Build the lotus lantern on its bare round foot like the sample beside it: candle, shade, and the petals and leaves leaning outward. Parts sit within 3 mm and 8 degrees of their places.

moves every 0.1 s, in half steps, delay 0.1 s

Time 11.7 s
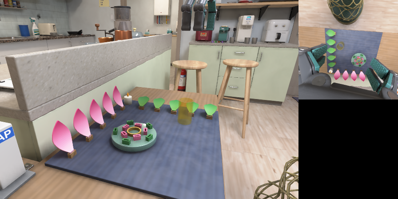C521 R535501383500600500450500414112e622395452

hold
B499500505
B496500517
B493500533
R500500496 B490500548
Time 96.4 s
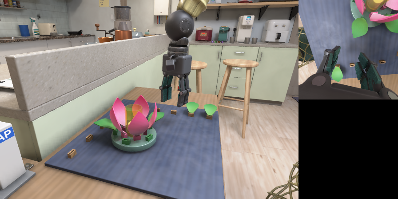C521 R527556402499600499418500557055e594400421

R581518581501454498500
R569520569503464499500
R553518553503476499500e516498541
R538518535503486499500
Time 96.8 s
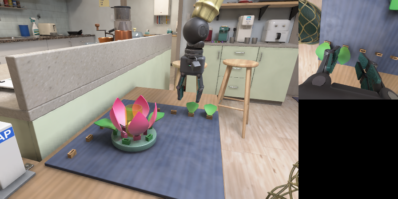C521 R542560417499600499405499532055e600398435

R522516522501494498500
R508508509
hold
R500500500
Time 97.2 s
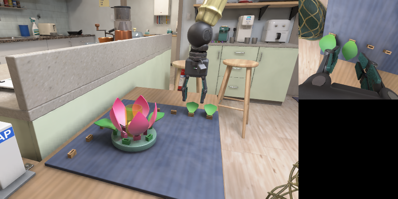C521 R545562420500600500405500530055e600399437

hold
hold
hold
R500516500
R498532499
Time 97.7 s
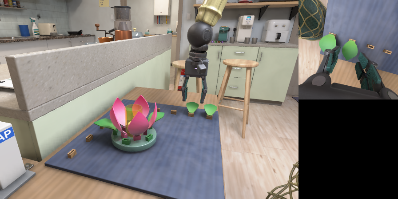C521 R545563420500600500405500530055e598399436

R498534499
R500526500
R503514499
hold
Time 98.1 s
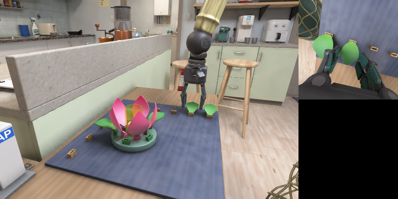C521 R545569420500600500405500530055e593402435

hold
R500498500500500500486
hold
hold
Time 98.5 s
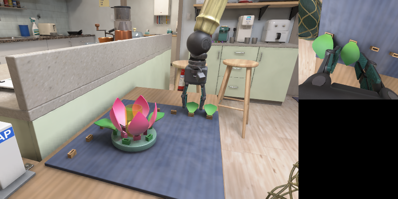C521 R545569420500600500405500530046e593402435

hold
hold
hold
R498486499
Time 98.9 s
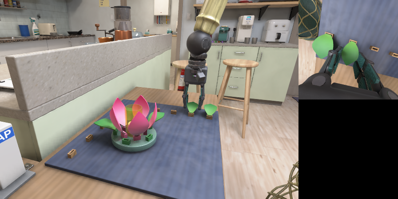C521 R545569420500600500405500530042e593402435

R498470499
R499454497500492500500e538478517
R495444493500482500500e549476528
R484432479500460500500e549480539
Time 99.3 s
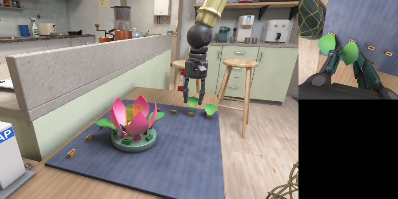C521 R544560420500600500403500524042e601398438

R470428464502436501500e539490550
R455444446502418501500e505510551
R443466431501404498500e474532550
R439478426501398498500e457544547
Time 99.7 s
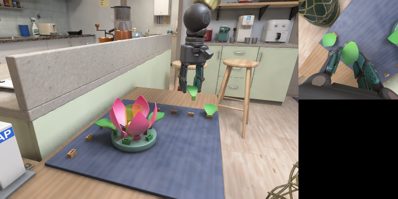C521 R535548408500600501406500465042e603399448

R443480431500398500500e454548545
R446478433499398502500e450550543
R448480434499398502500e448554539
R447484435500398500500e446558529
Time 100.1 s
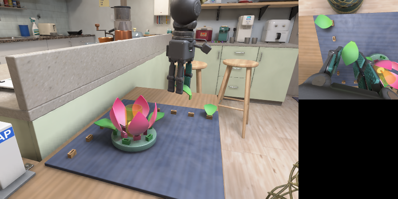C521 R523543394499600501458500409042e593410457

R448482438500398500500e446560522
R447480435497398501500e445558515
R446480433497398501500e445558508
R444480429499398502500e442560497
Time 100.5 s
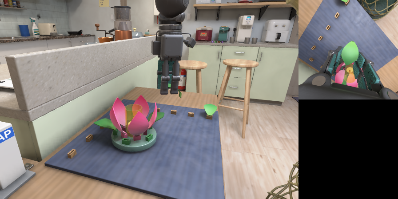C521 R512539380499600500533500406042e581423460

R439480426499398502500e440560484
R434476418499400502500e437560469
R428474408499406502500e435558452
R423472405499432502500e440546431
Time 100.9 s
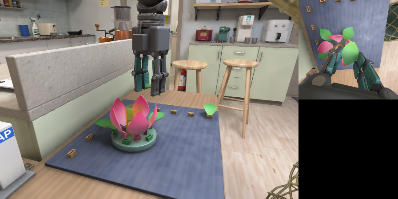C521 R497533362499600499588500453042e567436453

R424480404499460502500e446538414
R434520414499482502500e449542416
R448566434e453552429
R468594463e462552453
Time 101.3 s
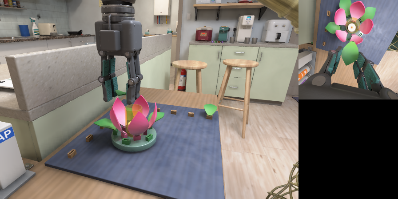C521 R483537344500600498596500471042e555446436

R487602483499502502500e473546475
R499586495e480538491
R501560503
R503538511
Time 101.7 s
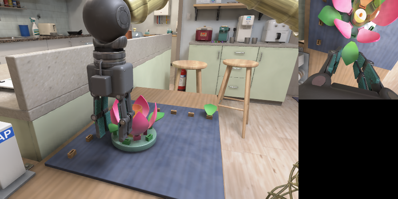C521 R481555342499600498595500470042e551455432

R506526517
R506514513
hold
hold
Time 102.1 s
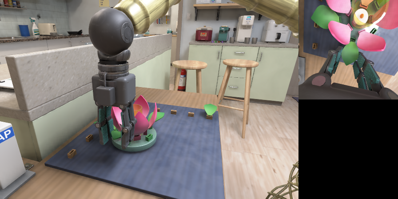C521 R482559344499600498595500470042e551455434

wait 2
R500502504
R501504510502500501500
R502506508
R502506504
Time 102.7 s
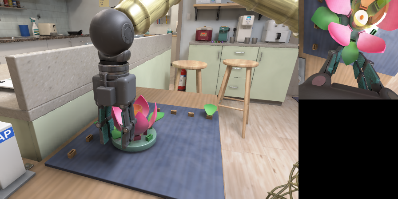C521 R482559346499600499595501470042e551455435

R500510500
R500512500
R500516500
R500516500
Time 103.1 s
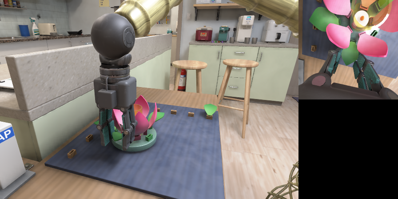C521 R482562346499600499595501470042e550456434

R500510500
R500504500
hold
hold
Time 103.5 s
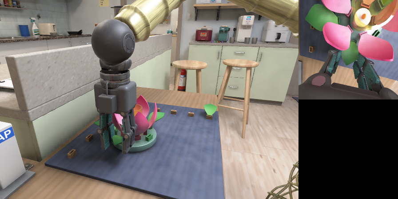C521 R482563346499600499595501470042e550457434

R502502501500500500516
hold
hold
hold
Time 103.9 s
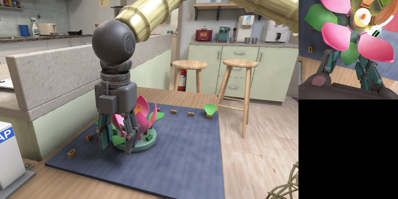C521 R482564346499600499595501470058e550457434

R500486500e501500505
R500464500e507488508
R502436501500508500500e515468506
R503412502500522500500e523450504
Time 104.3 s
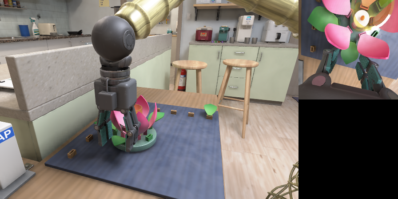C521 R482559346499600499595501469058e552453435

R513396510500542500497e535432506
R527388522500562500500e550414513
R550414542501578498500e560410525
R576468564501590498500e566416538
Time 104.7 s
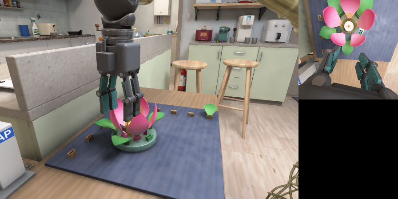C521 R487537350498600499578501437055e562436439

R589510578501598498500e570422540
R589524578499600497500e568428530
R586524575499602497500e566430517
R585526574501600498500e566432505
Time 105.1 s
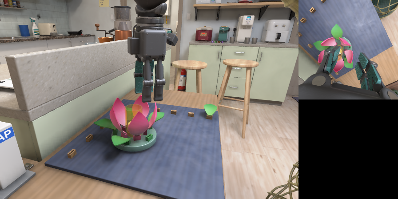C521 R505538366498600500515500401055e577420445

R583526573501600498500e567434492
R584524571499602497500e567434483
R584522571499602497500e569436475
R583524573501600498500e567442467
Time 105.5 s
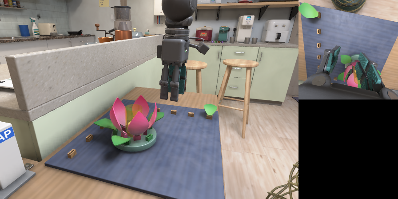C521 R523543382499600500442500418055e592405443

R588526576501600498500e566446461
R592526580501600498500e563448458
R594526581500594500500e559456460
R592526580500584500500e552464465
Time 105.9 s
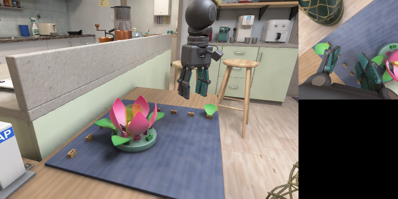C521 R542549399500600500402500480055e606394435

R583530573501568498500e534478473
R570538558501552498500
R547542538501532498500
R523540520501512498500
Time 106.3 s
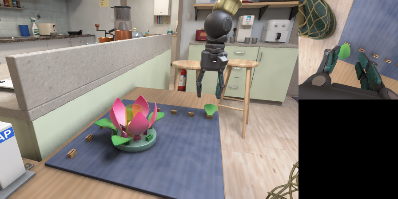C521 R559557413499600499404500527055e610392430

R509532508
R503516502
R500504500
hold
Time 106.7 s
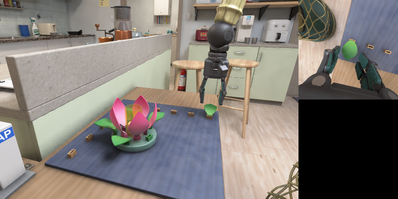C521 R561562415500600500405500530055e606394429

hold
hold
hold
R501516498
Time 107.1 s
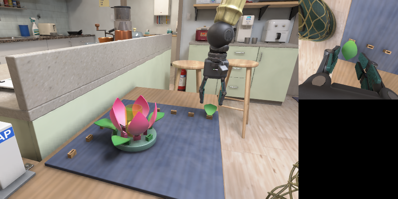C521 R561562415500600500404500530055e606394429

R503532499
R500536500
R500528500
hold
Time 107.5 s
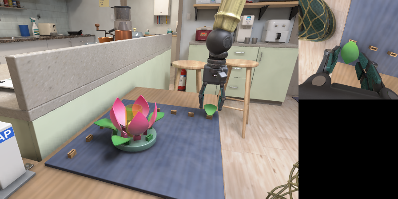C521 R561569415500600500404500530055e599397426

R501504498
hold
R500500500500500500486
hold
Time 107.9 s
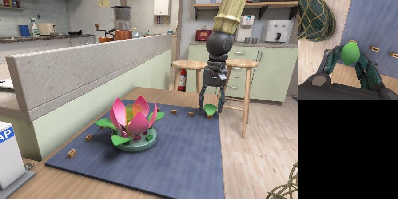C521 R561569415500600500404500530050e598398426

hold
hold
hold
hold
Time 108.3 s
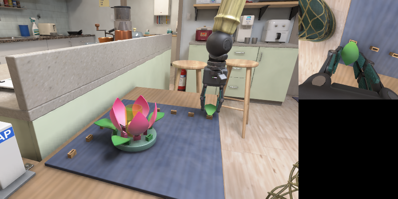C521 R561569415500600500404500530043e598398426

R500486500500500500497
R499472497
R496468484502494501500e528482504
R490472469502484501500e519488499
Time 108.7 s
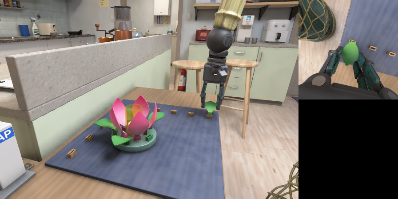C521 R561565414500600500404500528042e603395427

R481478452500458500500e507496504
R478484441500432500500e497504514
R479490440500416500500
R479492440500406500500
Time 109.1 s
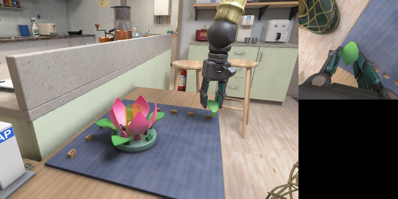C521 R557561402499600501401500483041e603395429

R478492441500402500500e477524549
R480492447500404500500
R479494451498402499500
R478494453498402499500e465540561
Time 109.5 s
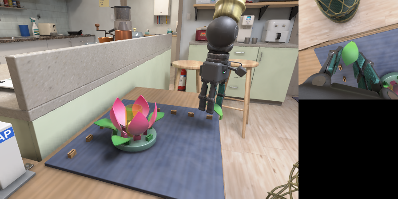C521 R552559391499600501439500421041e597401439

R475494456500402500500e463546562
R475496458499404502500e460548558
R475496458499404502500e459552555
R474494460500402500500
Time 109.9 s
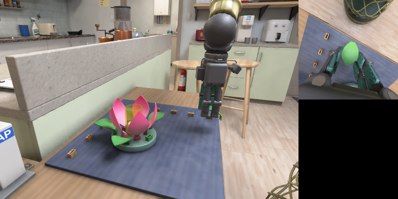C521 R547558381499600500509500400041e588411451

R471494463500402500500
R470496464497402501500e461558540
R470496464497404501500e459562539
R467494465498402499500e460562530
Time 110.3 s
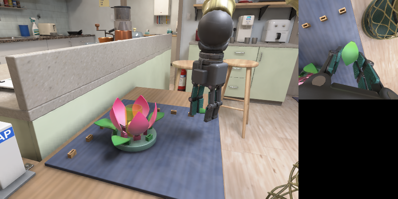C521 R540557373499600499574500433041e579424460

R464494466500402500500e460558521
R462494465499402502500e461558517
R457496466497402501500e462558510
R454496467498402499500e461556503
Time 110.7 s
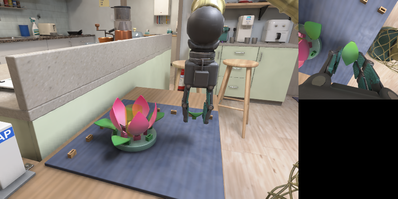C521 R532555366500600498600500501041e571437463

R451494465500402500500e461556496
R450494462499404502500e462554490
R448498461499414502500e464548482
R447500463500426500500e465542476
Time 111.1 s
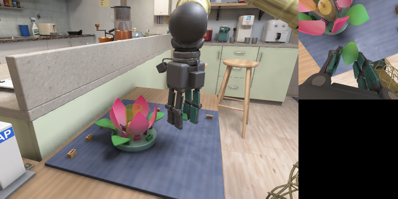C521 R521554358502600499575500566041e562449460

R454508472500452500500
R464516479499478502500
R475518495499494502500
R483516506
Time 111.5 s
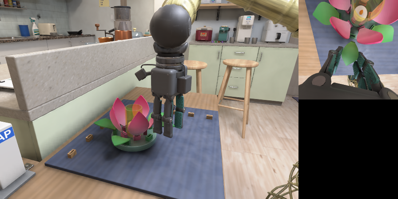C521 R512557353502600499558499581041e557454456

R491512508
hold
R500500500
hold
hold
